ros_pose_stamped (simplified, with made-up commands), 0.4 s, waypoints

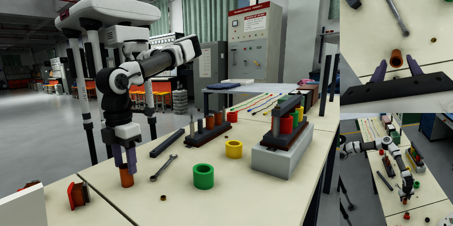R 654 -374 58, 0 0 -100, 100 2 0, 54. Base. Camera 1083 -609 312, -70 67 -25, 71 70 -7
pose: {position: {x: 0.6544, y: -0.3743, z: 0.0577}, orientation: {x: -0.701, y: -0.714, z: 0.000, w: 0.001}}
gripper: {position: 0.0542}
base: {forward: 0.0000, left: 0.0000, turn_left: 0.000}

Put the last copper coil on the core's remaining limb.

pose: {position: {x: 0.6544, y: -0.3739, z: 0.0427}, orientation: {x: -0.700, y: -0.714, z: 0.000, w: 0.000}}
gripper: {position: 0.0142}
base: {forward: -0.0001, left: 0.0000, turn_left: 0.000}
